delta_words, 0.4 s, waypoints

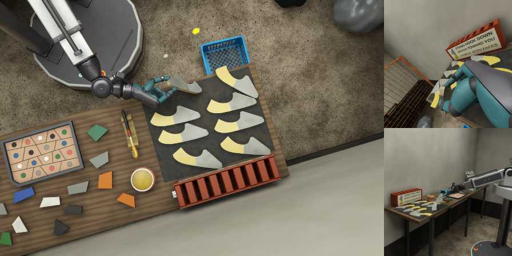R -75 1206 252, 81 25 52, 53 5 -85, 12, tips 12 20 122, 16 63 122, 7 32 70, -8 28 65, -17 31 56. Base. Camera 2144, 0 100 9, 100 0 0

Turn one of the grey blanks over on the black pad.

R left 31 down 31 near 19 tipnear 9 tipleft 15 close 12t506519495i502486496m500500501r500500498l500500501 B500500500
